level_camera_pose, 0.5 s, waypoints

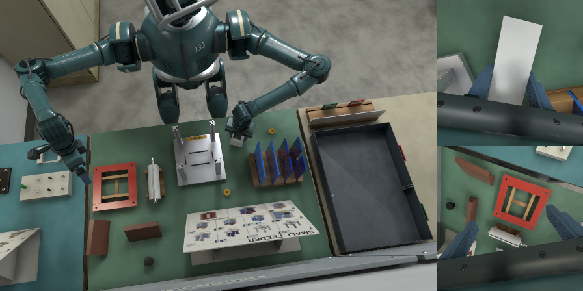R -456 932 274, -5 97 -24, -62 16 77, 110. L 81 1162 483, -1 100 1, 96 1 -29, 49. Base. Camera 1209, 0 93 36, 100 0 0
R386733319495597476438516577110 L520790371499600501596501471049 B500500500

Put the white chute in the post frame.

L516750369500600502597500524040
